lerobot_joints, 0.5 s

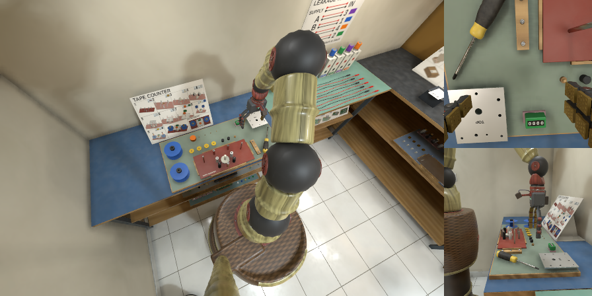R joints 32 17 34 91 1 39 -27, 501 -292 928, -1 2 -100, 10 99 2, 124. Torso joints 254. Camera 35 157 1728, 43 -23 -87, -47 -88 0
{"j1.pos": 32.3, "j2.pos": 17.3, "j3.pos": 33.6, "j4.pos": 90.9, "j5.pos": 1.1, "j6.pos": 39.0, "j7.pos": -27.2, "grip.pos": 94, "t1.pos": 253.8}

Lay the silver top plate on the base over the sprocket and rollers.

{"j1.pos": 35.6, "j2.pos": 31.8, "j3.pos": 29.4, "j4.pos": 75.5, "j5.pos": 0.4, "j6.pos": 43.2, "j7.pos": -30.4, "grip.pos": 97, "t1.pos": 253.8}
